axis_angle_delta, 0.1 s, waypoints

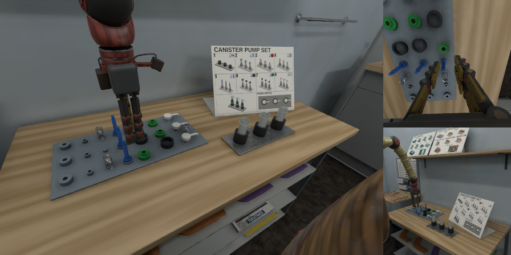R 549 218 120, 0 -1 -100, -98 -19 0, 35. Base. Camera 156 201 397, 76 -29 -57, -32 -95 6

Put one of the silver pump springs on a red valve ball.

position: -0.3 5.1 -0.6; rotation: 0.64 -0.25 -0.73 0.9
base: 0.0 0.0 0.0
